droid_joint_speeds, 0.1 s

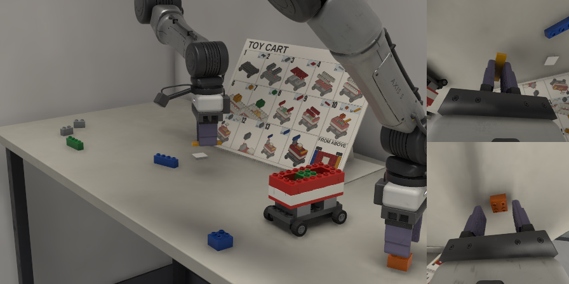R joints 55 17 -117 52 80 -41 -115, 497 -177 45, 0 0 -100, -30 -95 0, 52. L joints -24 25 -48 114 -3 -80 76, 102 122 99, 0 0 -100, -39 92 0, 15. Torso joints 589. Base. Camera 404 -1137 488, -21 93 -29, 97 22 0

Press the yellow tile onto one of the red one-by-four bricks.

[0.00, 0.00, 0.00, -0.01, 0.00, 0.00, -0.01, 0.44, 0.73, -0.15, -0.26, 0.02, 0.38, -0.55, -0.97, 1.00, 0.000, 0.000, 0.000, 0.00]
